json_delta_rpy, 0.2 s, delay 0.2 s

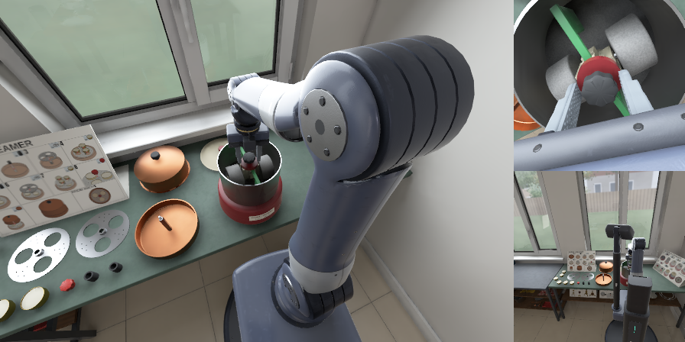R 425 59 240, 0 0 -100, -11 -99 0, 48. Base. Camera 13 136 719, 59 -15 -79, -24 -97 0

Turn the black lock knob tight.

{"arm": {"position": {"x": -0.1, "y": 0.1, "z": -0.4}, "grip": 0.22}}
